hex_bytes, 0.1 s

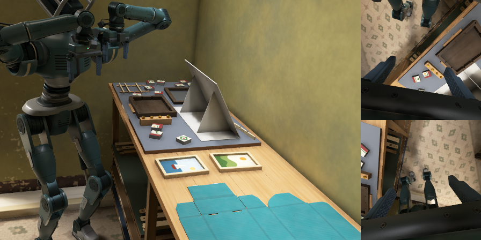R -328 415 1377, 0 100 0, -68 0 -74, 110. L -258 406 1653, -1 100 0, 67 1 75, 101. Base. Camera 1590, 3 38 92, 100 -8 0

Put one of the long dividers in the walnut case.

8008008008008008000007DC8BE80A84984F77966C800800800
